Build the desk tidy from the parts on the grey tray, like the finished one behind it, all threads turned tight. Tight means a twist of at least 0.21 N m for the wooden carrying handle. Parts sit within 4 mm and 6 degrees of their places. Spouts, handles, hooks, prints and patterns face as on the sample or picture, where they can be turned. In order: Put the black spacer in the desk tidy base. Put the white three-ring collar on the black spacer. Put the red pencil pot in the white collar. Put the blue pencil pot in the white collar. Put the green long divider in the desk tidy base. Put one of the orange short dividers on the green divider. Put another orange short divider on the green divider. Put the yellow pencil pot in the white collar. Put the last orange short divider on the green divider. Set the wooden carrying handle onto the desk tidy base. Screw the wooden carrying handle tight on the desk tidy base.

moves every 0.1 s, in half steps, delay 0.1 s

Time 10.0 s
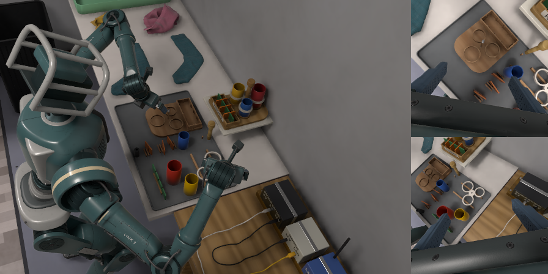C551 R549764428521577560595499468110e504777356 L481791519527587542584500446110e442737568

R562552434479512510500e496486490
R550540448483510508500e497478489
R533526465489506506500 L499500499500500500460
R516512482494504503500 L493500487499500501460e504484490
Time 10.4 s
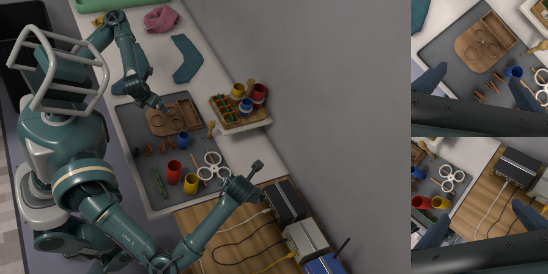C551 R561774416519586548592501462110e503774354 L481791519527587542584500446110e442737567

L488502473496500501460e507468482
R500500500 L478524457491500503460e514462472
L472548446490500504460e531482466
L471568445490500507460e546514467
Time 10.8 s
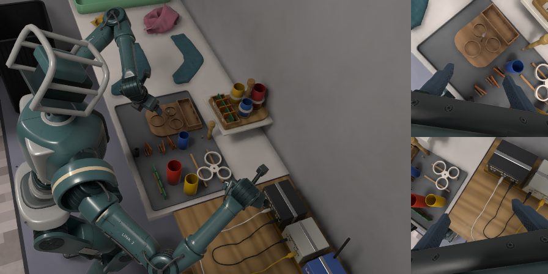C551 R562775414519587546592501460110e503773354 L477794513525589539584499446079e446731562

L475580449491500506500e553538468
L476586453490500504500e550546471
L479586456491500503500
L479584459493500504500e546568472
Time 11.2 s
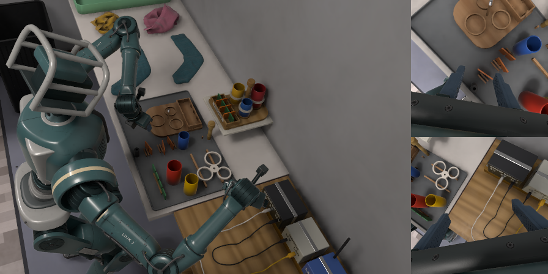C551 R562775414519586546592500460110e503773354 L472811502522592533584499446044e457740555

L481580460493500504500e538574476
L485560470494500503500
L490540482496500501500
L497518491
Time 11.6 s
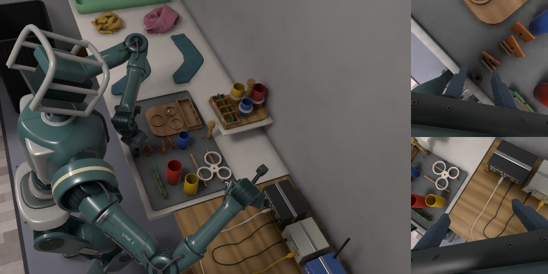C551 R562775414519586546592500460110e503773354 L468826495520594529584499447043e463752551

hold
hold
hold
L500508500
L500520500500502500500
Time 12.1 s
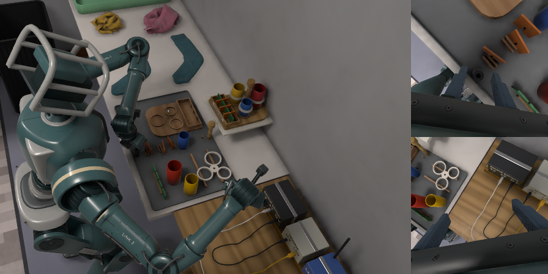C551 R562775414519586546592500460110e503773354 L468827494519594528584499447043e463753550

L500530500
L499536499
L500532500
L500524500
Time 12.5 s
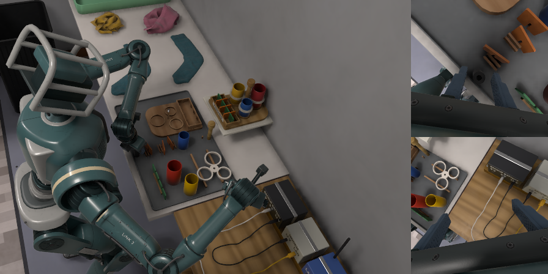C551 R562775414519586546592501460110e503774354 L468834494520594528584499446043e464757550

L500514500
hold
L500500500
L500498500500500500496
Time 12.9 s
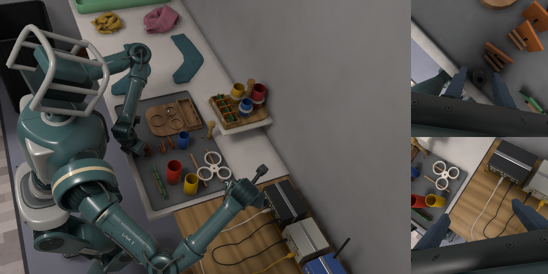C551 R562775414519586546592501460110e503774354 L468836494520594528584499446043e464759549

hold
L500500500500500500496
hold
L500500500500500500496
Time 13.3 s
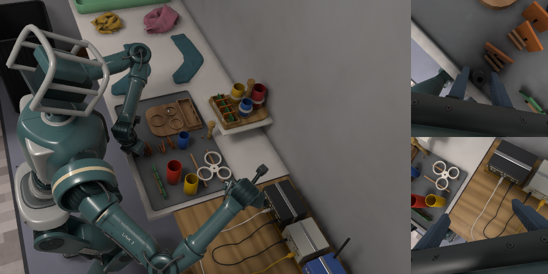C551 R562775414519586546592501460110e503774354 L468836494520594528584499446035e464758549

hold
L500500500500500500496
hold
L500500500500500500496
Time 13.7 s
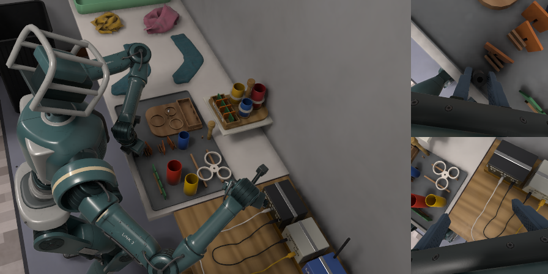C551 R562775414519586546592501460110e503774354 L468836494520594528584499446027e464758549

hold
L500500500500500500496
hold
L500500500500500500496
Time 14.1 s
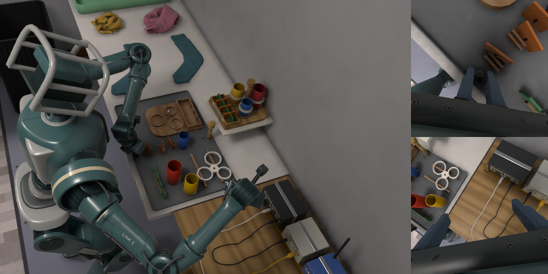C551 R562775414519586546592501460110e503773354 L468836494520594528584499446020e464758549

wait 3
L503484503
L506464509500502500500
L518442530500510500500e468446542
L531432554500516500500e444432560
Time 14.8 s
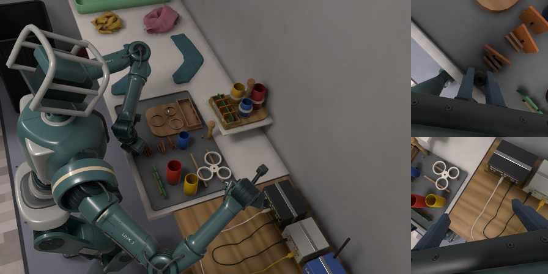C551 R562775414519586546592501460110e503773354 L469831495520594528583499445020e461753553

L542430571500520500500
L547438580500524500500
L551450587500526500500
L553464591500528500500
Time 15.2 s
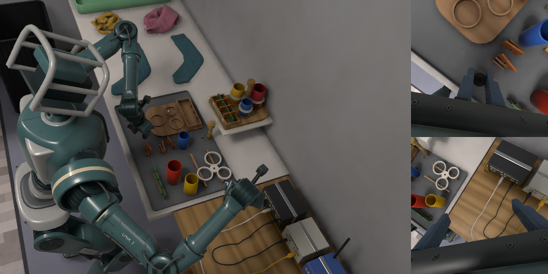C551 R562775414519586546592501460110e503774355 L477819508524594525575498434020e448744565

L556478594501530499500e413496551
L557488595501530499500e423500539
L557496595503530500500
L553504591501528501500
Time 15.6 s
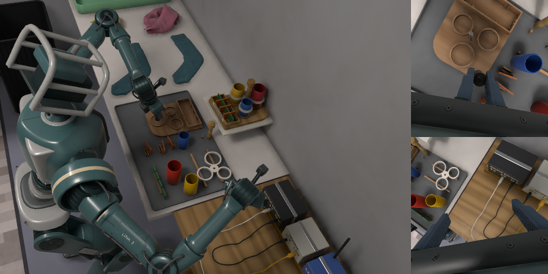C551 R562775414519586546592501460110e503773354 L489813528529594520560499420020e430742576

L542510571500522500500
L526512547501516499500
L513508521
L504502507
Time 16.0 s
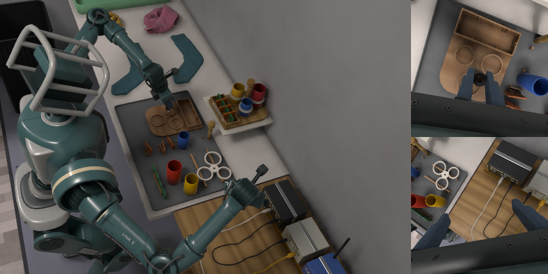C551 R562775414519586546592501460110e503774355 L498815544532593516546500411020e422746580

hold
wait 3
L500500497
hold
hold
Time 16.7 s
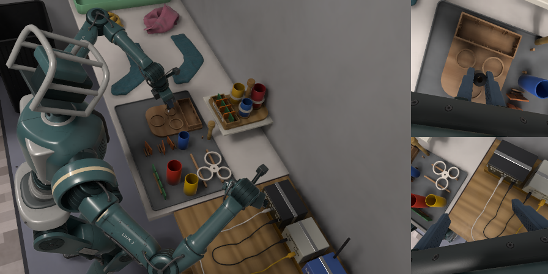C551 R562775414519586546592501460110e503774355 L498815544532593516546500411020e422746580

hold
L499506501
L499512501
L500514500
L500510500
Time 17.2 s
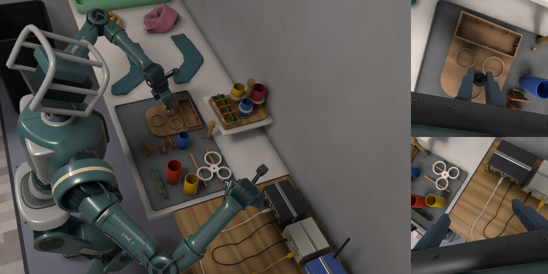C551 R562775414519586546592501460110e503774355 L498816544532593517546500411020e422746580

L500510500
L500508500
L500506500
hold
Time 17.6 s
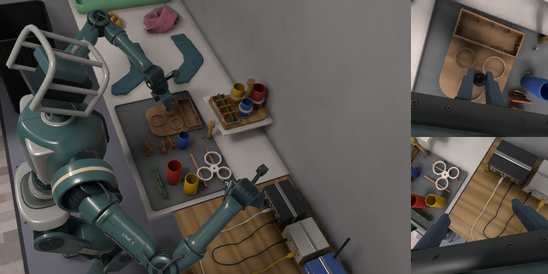C551 R562775414519586546592500460110e503774355 L498818544532593516546500411020e423748580

hold
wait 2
L500512500
L500526500
L500540500e510510499
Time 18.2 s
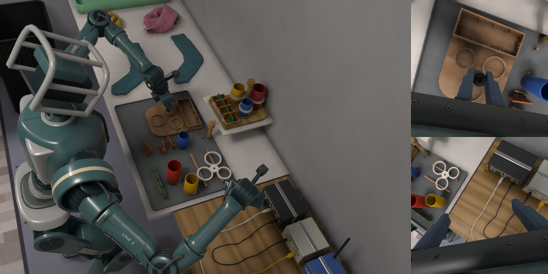C551 R562775414519586546592500460110e503774355 L498820544532593516546500411020e423749580

L500548500e508512500
L500548500499500499500
L499542499
L500528500
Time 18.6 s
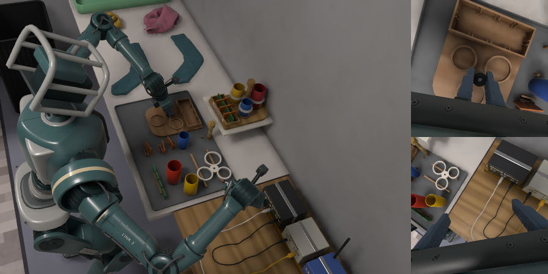C551 R562775414519586546592500460110e503774355 L498828544532593516546499411020e425751580

L501518499500500500512
L500508500
hold
hold
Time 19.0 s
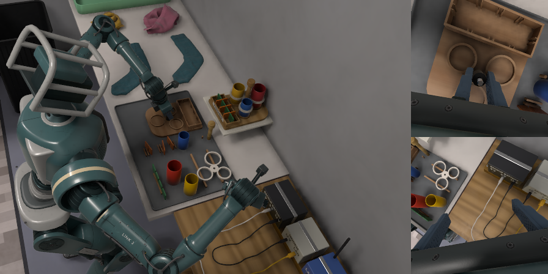C551 R562775414519586546592501460110e503774355 L498833544532593516546499411032e426753580

L500500500
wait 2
L500484500
L501464499500502500540
L506434494500504500540
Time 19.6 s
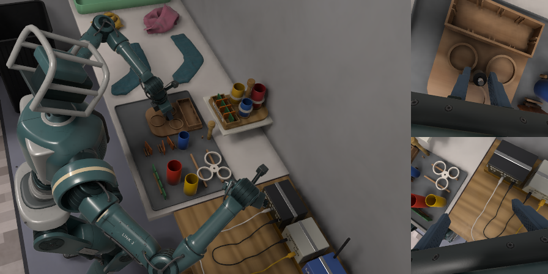C551 R562775414519586546592501460110e503774355 L498831544532593516546499411032e425752580

L513420487501508499540e494460497
L531440466503518497535e520464489
L552472444503530494500
L562494431503536494500
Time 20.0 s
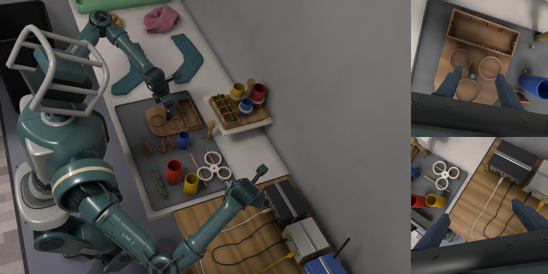C551 R562775414520586546592500460110e503773354 L502818539535593514537500407068e429746577

L562498431501536493500
L562498431501536493500
L560498433499536493500e553500468
L562498431499536493500e551500467
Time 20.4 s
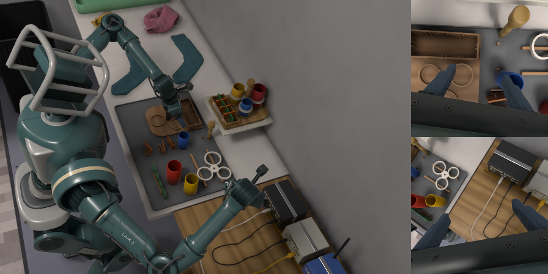C551 R562775414520586546592500460110e503773354 L515817524542591505512500401081e441746571

L560496433500536492500e550506465
L560498430500538492500e548510464
L559496431499538493500e544508462
L559498431499536493500
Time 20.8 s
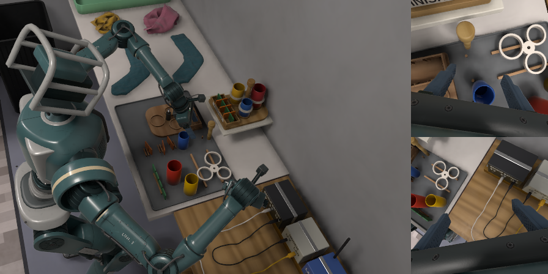C551 R562775414520586546592500460110e503773354 L526817512546589495488500401081e449747565

L559496431497536491500
L559500431497536491500
L559504431496536493500
L559520431497536494500
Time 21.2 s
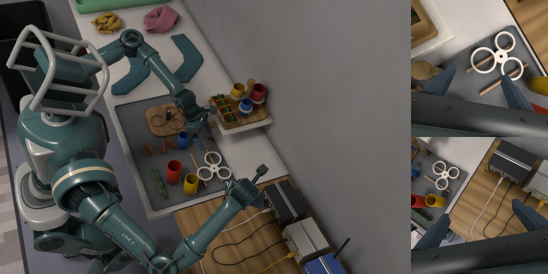C551 R562775414520586546592500460110e503774355 L540816495547586480460500408081e460753554

L559534431497536494500
L556544431496536493500
L552544435496534493500
L540534450497526494500
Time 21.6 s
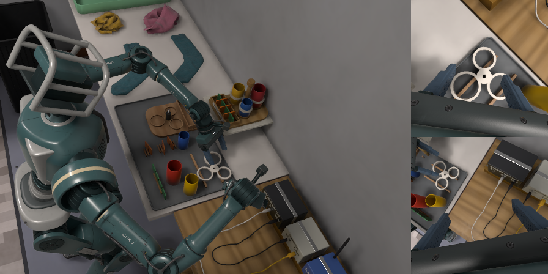C551 R562775414519586546592500460110e503774355 L551823481543584466438500422081e468764541

L527522468499518496500
L514510486
L504504496499504499500
hold
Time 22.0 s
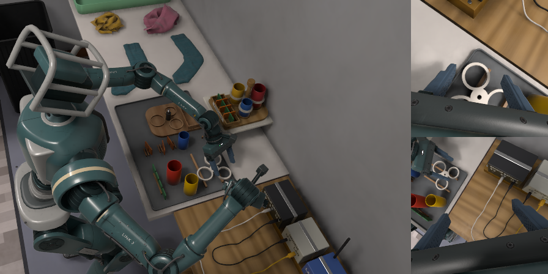C551 R562775414519586546592500460110e503774355 L556828475541582460430501429081e471769535

hold
hold
hold
L501510501
L501520501
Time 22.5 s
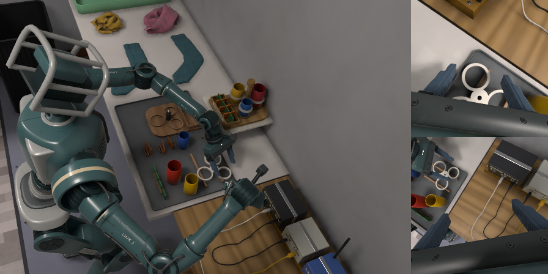C551 R562775414519586546592501460110e503774355 L556828475541582460429501429081e470769535

L501532501501498501500
L500534500
L500532500
L500524500
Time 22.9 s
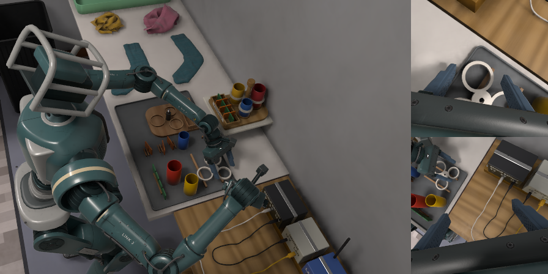C551 R562775414519586546592501460110e503774355 L557835475541582461430501429081e471773534

L500514500
hold
hold
L500500500500500500494
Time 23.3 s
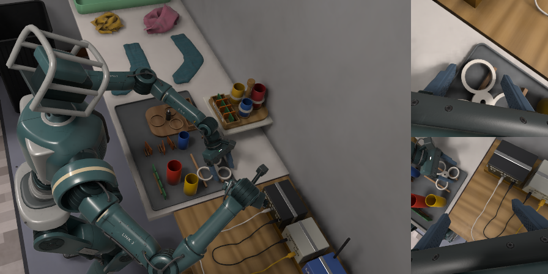C551 R562775414519586546592500460110e503774355 L557836475541582461430501429081e471774533

hold
L500500500500500500494
hold
L500500500500500500494
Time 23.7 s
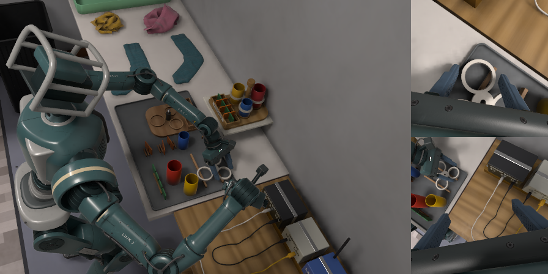C551 R562775414519586546592501460110e503774355 L557836475541582461430501429071e471774533

hold
L500500500500500500494
hold
L500500500500500500494
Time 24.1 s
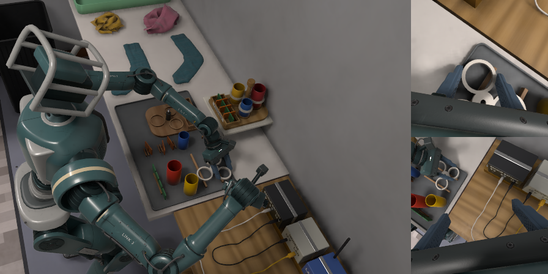C551 R562775414519586546592501460110e503774355 L557836475541582461430501429059e471774533

hold
hold
hold
L496484507500496500494
L489468517500490500500
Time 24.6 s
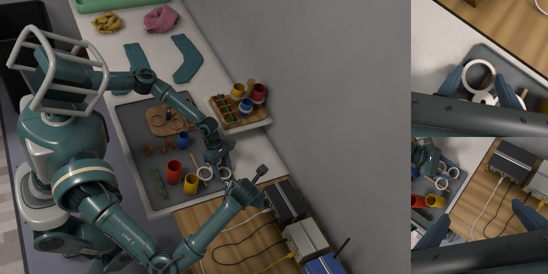C551 R562775414519586546592501460110e503774355 L557836475541582461430501428057e471774533

L478446535500478500500e484440552
L467434549500466500500
L460426559500462500500
L457432559500460500500
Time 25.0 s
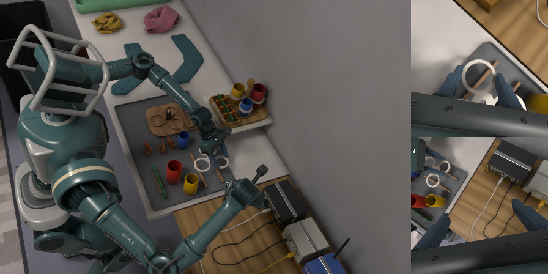C551 R562775414519586546592501460110e503773354 L550823484549582470447501415057e466759546

L458440560500460500500
L458450560499458501500
L458462560500458503500
L458472560500460503500
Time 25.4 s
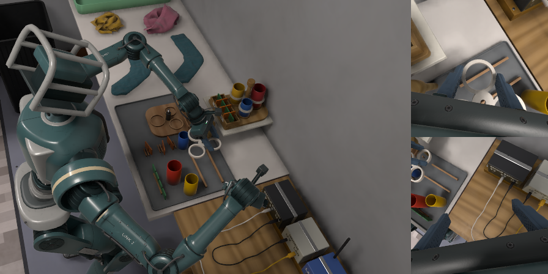C551 R562775414519586546592501460110e503773354 L542812497555582485474500404057e458748556

L458482560500460500500
L457490562500460500500
L457496562500458500500
L456500560500458500500
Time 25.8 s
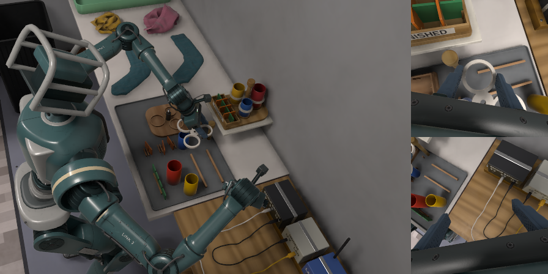C551 R562775414519586546592501460110e503773354 L533809510558582501502500400057e451745563

L456502560500460500500
L456502560500460503500e473490521
L456502560500460503500
L454502559500460500500
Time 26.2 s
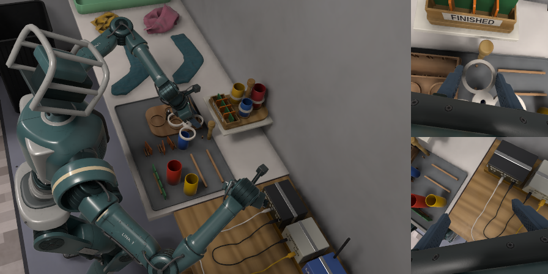C551 R562775414519586546592501460110e503773354 L524809523554582517531499405057e445743567

L453506560500460500500
L454508562500460500500
L454512559500460500500e476500515
L453516557500460503500
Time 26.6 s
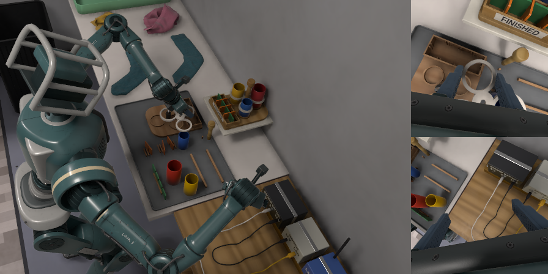C551 R562775414519586546592501460110e503773354 L515810534549582530554499416057e440744571

L454518559500460503500
L453522560500458500500
L453524557500460500500
L453524555500462500500
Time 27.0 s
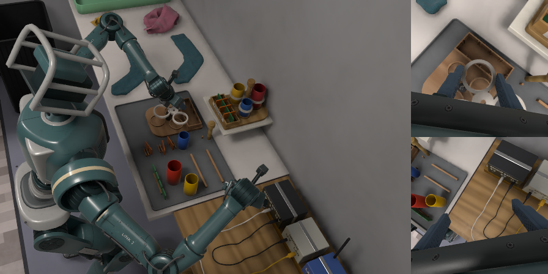C551 R562775414519586546592501460110e503773354 L506815546538582542576498435057e435746574

L464520543500470500500
L476514529500480500500
L489506514500490500500
L496502504
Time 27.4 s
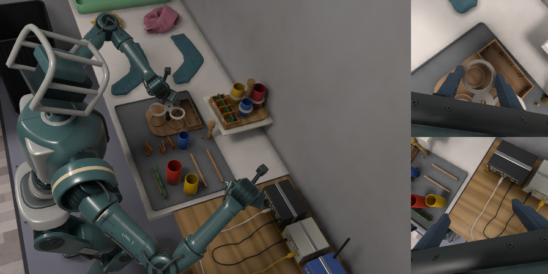C551 R562775414519586546592501460110e503773354 L499818555529583548587498451057e431749577

Le503494497
hold
hold
L500506500
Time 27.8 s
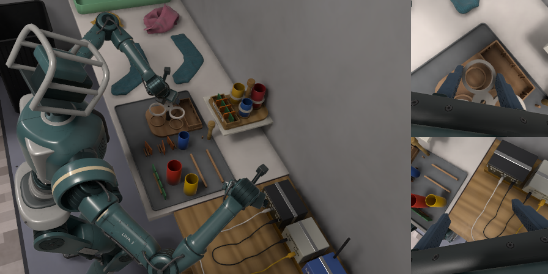C551 R562775414519586546592501460110e503773354 L499818555529583548587498451057e431748577

L500510500499498501500
L500512500
L501510499
L500510500
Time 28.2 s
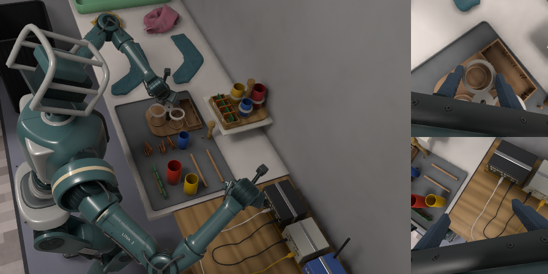C551 R562775414519586546592501460110e503773354 L499820555528583548588498452057e431749577

L500508500
hold
L500502500
hold
hold
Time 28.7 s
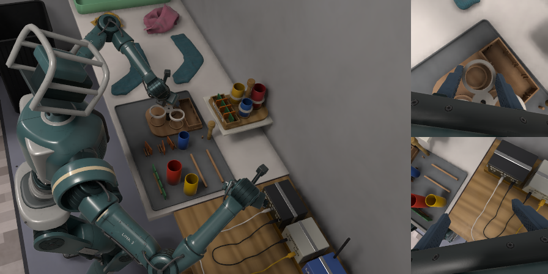C551 R562775414519586546592501460110e503773354 L499822555528583548588498452057e432750577

L500510500
L500520500
L500524500
L500518500500500500512
